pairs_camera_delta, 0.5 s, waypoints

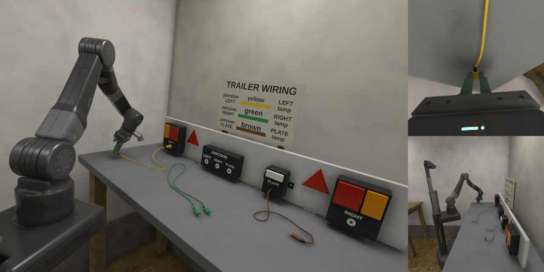R -488 85 1141, -53 82 22, -6 22 -97, 14. Base. Camera 436, 12 -97 -23

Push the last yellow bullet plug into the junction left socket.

position x=+71 y=-24 z=-21 rotation rx=-2.4 ry=+18.1 rz=+4.3 grip=-14 | base forward=+0 left=+0 turn_left=+0.0
